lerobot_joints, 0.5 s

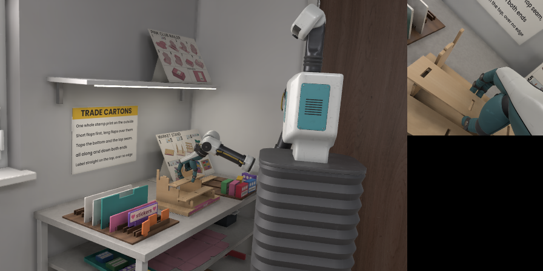R joints 7 5 105 -6 -76 17, 472 -285 119, 0 -1 -100, 96 -28 0, 41, tips 16 16 124, 24 73 125, 6 72 125, -10 42 56, -22 42 51. Torso joints 451. Base. Camera 140 1367 575, 16 -98 -15, -98 -17 6
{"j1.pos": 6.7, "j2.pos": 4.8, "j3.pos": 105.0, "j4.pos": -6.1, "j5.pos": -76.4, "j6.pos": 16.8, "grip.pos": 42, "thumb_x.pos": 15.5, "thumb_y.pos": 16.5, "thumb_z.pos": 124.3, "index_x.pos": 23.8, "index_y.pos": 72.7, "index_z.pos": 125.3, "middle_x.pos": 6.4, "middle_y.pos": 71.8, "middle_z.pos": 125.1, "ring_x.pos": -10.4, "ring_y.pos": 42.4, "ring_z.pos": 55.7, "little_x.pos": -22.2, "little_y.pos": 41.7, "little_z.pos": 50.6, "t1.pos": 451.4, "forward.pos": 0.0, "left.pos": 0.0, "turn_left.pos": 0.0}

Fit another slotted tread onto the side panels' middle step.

{"j1.pos": 6.4, "j2.pos": 4.6, "j3.pos": 104.0, "j4.pos": -6.7, "j5.pos": -74.4, "j6.pos": 17.0, "grip.pos": 27, "thumb_x.pos": 18.5, "thumb_y.pos": 37.5, "thumb_z.pos": 120.3, "index_x.pos": 22.7, "index_y.pos": 62.9, "index_z.pos": 123.3, "middle_x.pos": 6.0, "middle_y.pos": 61.8, "middle_z.pos": 122.1, "ring_x.pos": -10.6, "ring_y.pos": 42.6, "ring_z.pos": 55.6, "little_x.pos": -21.8, "little_y.pos": 41.6, "little_z.pos": 50.5, "t1.pos": 451.4, "forward.pos": 0.1, "left.pos": -0.2, "turn_left.pos": 0.0}
